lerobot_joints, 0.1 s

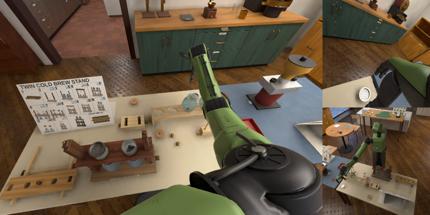R joints 44 32 67 -93 47, 603 -493 179, -4 9 -100, 42 -90 -9, 76, tips 15 1 125, 24 92 125, 6 93 125, -10 40 66. Torso joints 667. Base. Head -25 52. Camera 118 -32 685, 56 -26 -79, -42 -91 0
{"j1.pos": 44.1, "j2.pos": 31.9, "j3.pos": 67.1, "j4.pos": -92.7, "j5.pos": 46.6, "grip.pos": 79, "thumb_x.pos": 14.6, "thumb_y.pos": 1.0, "thumb_z.pos": 124.7, "index_x.pos": 23.9, "index_y.pos": 92.0, "index_z.pos": 125.5, "middle_x.pos": 6.0, "middle_y.pos": 92.5, "middle_z.pos": 125.3, "ring_x.pos": -9.9, "ring_y.pos": 40.4, "ring_z.pos": 66.1, "t1.pos": 666.9, "forward.pos": 0.0, "left.pos": 0.0, "turn_left.pos": 0.0, "pan.pos": -25.0, "tilt.pos": 52.1}

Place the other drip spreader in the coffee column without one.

{"j1.pos": 43.6, "j2.pos": 31.5, "j3.pos": 56.0, "j4.pos": -82.9, "j5.pos": 48.5, "grip.pos": 79, "thumb_x.pos": 14.6, "thumb_y.pos": 1.0, "thumb_z.pos": 124.8, "index_x.pos": 23.9, "index_y.pos": 92.1, "index_z.pos": 125.5, "middle_x.pos": 6.0, "middle_y.pos": 92.7, "middle_z.pos": 125.3, "ring_x.pos": -9.8, "ring_y.pos": 40.4, "ring_z.pos": 66.2, "t1.pos": 666.8, "forward.pos": 0.0, "left.pos": 0.0, "turn_left.pos": 0.0, "pan.pos": -25.0, "tilt.pos": 52.1}
